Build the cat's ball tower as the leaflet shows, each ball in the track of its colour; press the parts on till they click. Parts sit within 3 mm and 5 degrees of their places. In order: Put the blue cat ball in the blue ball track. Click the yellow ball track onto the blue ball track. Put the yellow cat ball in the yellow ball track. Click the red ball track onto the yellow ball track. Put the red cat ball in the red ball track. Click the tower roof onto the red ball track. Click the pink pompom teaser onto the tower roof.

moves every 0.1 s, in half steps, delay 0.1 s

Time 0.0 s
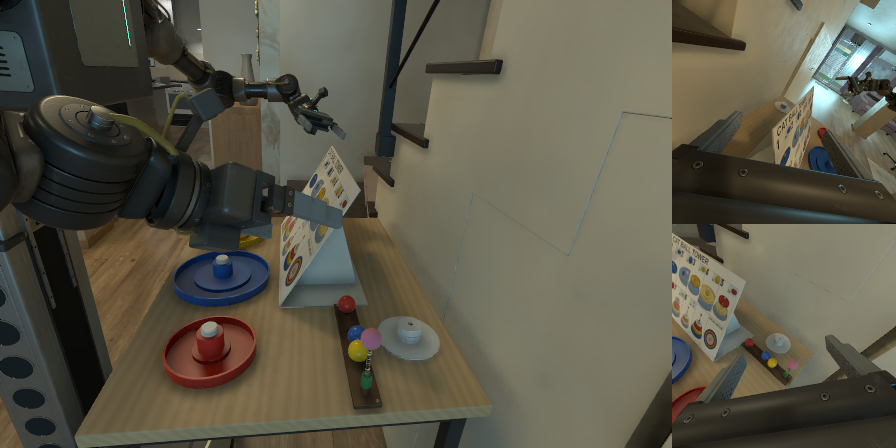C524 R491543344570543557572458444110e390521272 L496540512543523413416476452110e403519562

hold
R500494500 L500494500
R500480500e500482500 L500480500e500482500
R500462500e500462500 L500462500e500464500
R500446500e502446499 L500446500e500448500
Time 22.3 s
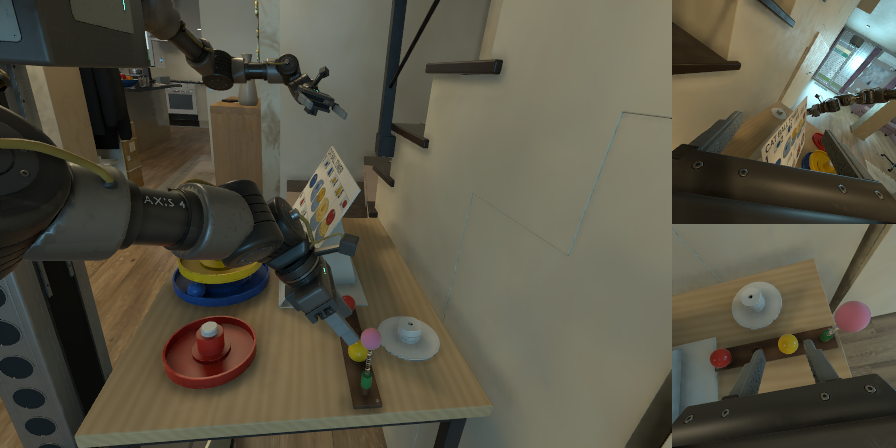C524 R512597364558581507512500401054e440521301 L497526512543523413416476452110e403504562

hold
hold
R500502500
hold
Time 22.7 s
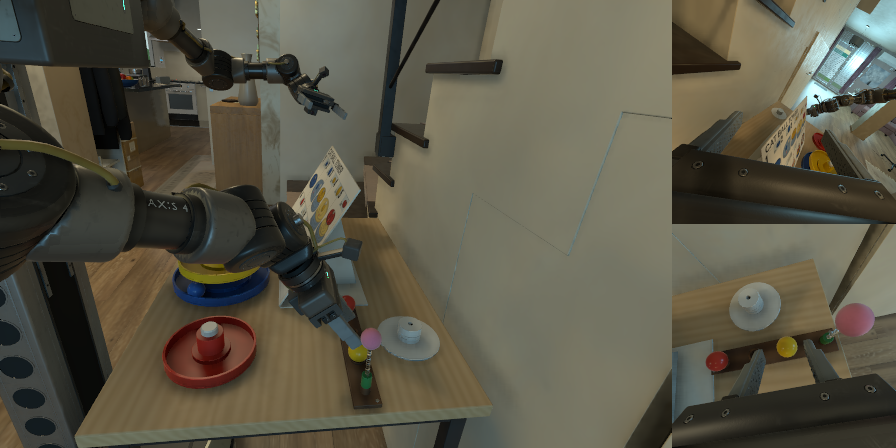C524 R513598364558581507512500401054e441522302 L496526513543523413416476452110e403504562

R500500500
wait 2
R502512499
R506526500
R513546499
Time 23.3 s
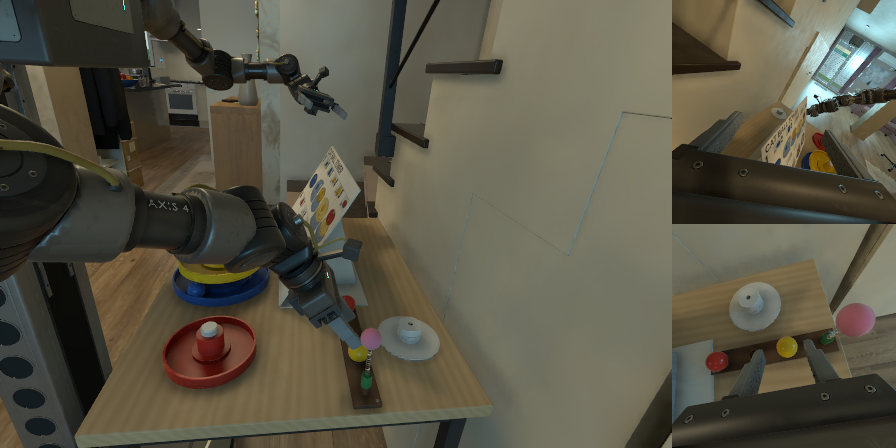C524 R513599364558581507512500401054e441522303 L496525512543523413416476452110e403504562

R518554501
R518548501
R514534503500500500460
R509518501500500500460
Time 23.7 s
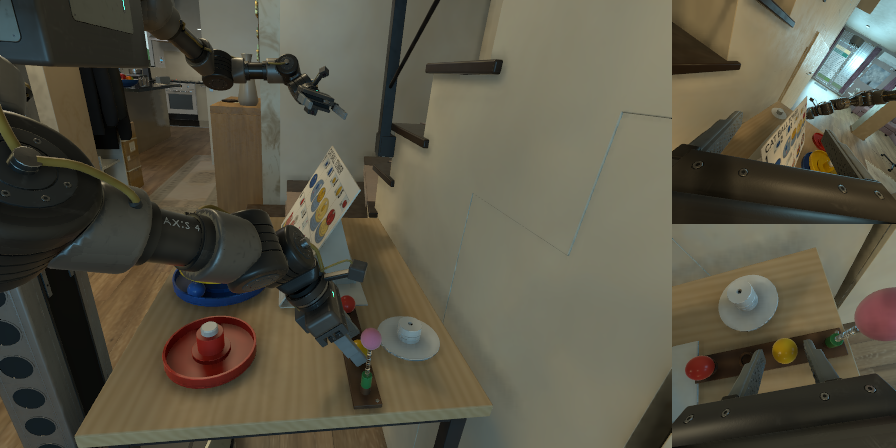C524 R516607364558581507512500401054e442525307 L496526512543523413416476452110e403504562

R504508500500500500460
R502502499500500500460
R500500500500500500465
hold
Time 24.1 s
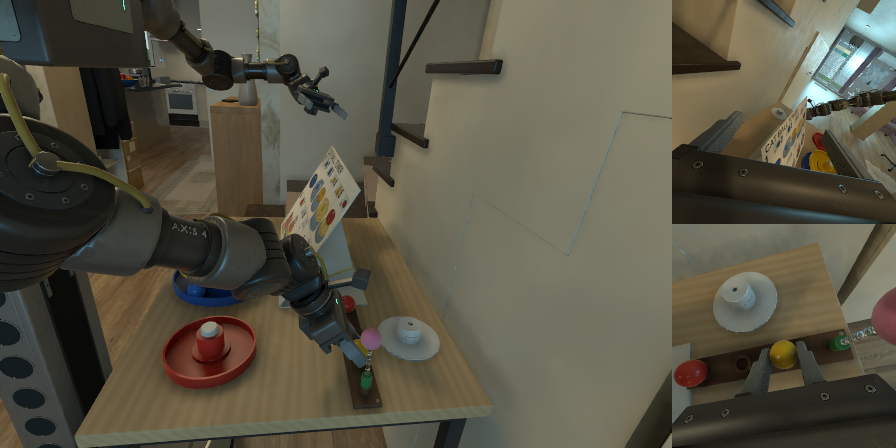C524 R517610364558581507512500401034e442526309 L496526512543523413416476452110e403504562

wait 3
R498488501
R493474503
R473460514500496500500
R447454529501490502500
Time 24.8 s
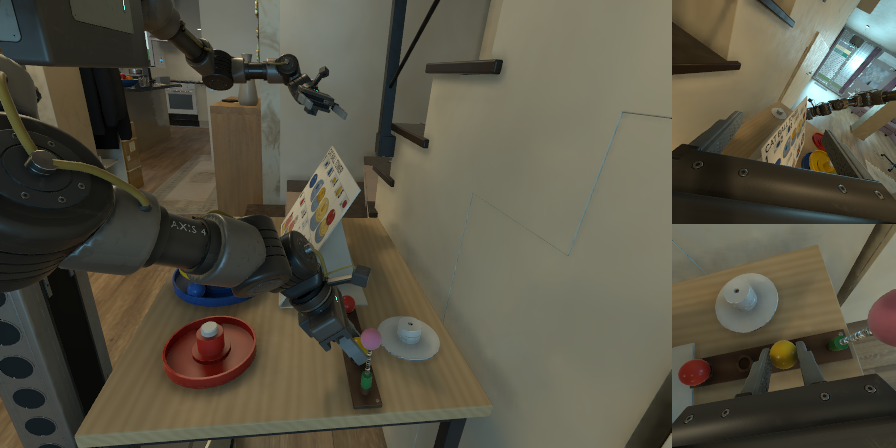C524 R516607364558581507512500401034e442525307 L496526512543523413416476452110e403504562

R423456544497478503500
R411462551496468506500
R402470555494460507500
R400476556495458509500
